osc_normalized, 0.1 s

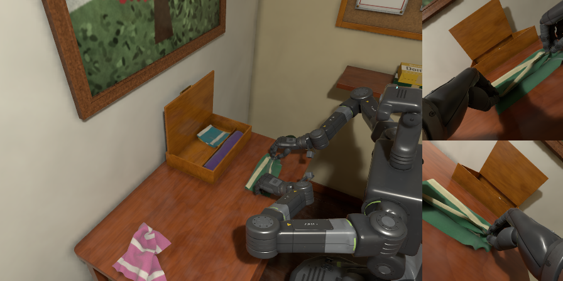R 488 -205 24, 40 9 -91, 90 15 41, 0, tips 15 38 124, 21 50 126, 4 48 125, -12 47 122, -28 49 110. L 464 8 26, 39 -22 -89, -89 16 -43, 0, tips 15 -35 124, 21 -47 124, 4 -45 125, -13 -47 121, -28 -49 109. Camera 237 894 982, 37 -69 -62, -88 -47 0

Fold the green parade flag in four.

[0.000, 0.000, 0.000, 0.000, 0.000, 0.000, 1.00, 0.000, 0.000, 0.000, 0.000, 0.000, 0.000, 0.000, 0.000, 0.000, 0.000, 0.000, 0.000, 0.000, 0.000, 0.000, 0.001, -0.001, -0.003, 0.000, 0.000, 0.000, 1.00, 0.000, 0.000, 0.000, 0.000, 0.000, 0.000, 0.000, 0.000, 0.000, 0.000, 0.000, 0.000, 0.000, 0.000, 0.000]
